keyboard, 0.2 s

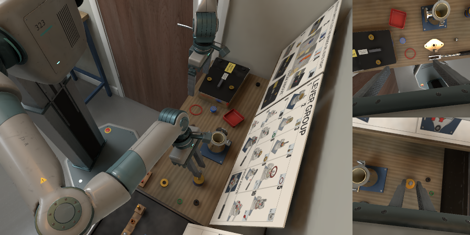R 81 781 304, 34 92 -19, -48 0 -88, 30. L 92 696 647, 0 100 0, -47 0 -88, 128. Base. Camera 903, 0 83 56, 100 0 0

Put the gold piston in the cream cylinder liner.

R> d3 f11 s2 i3 j6
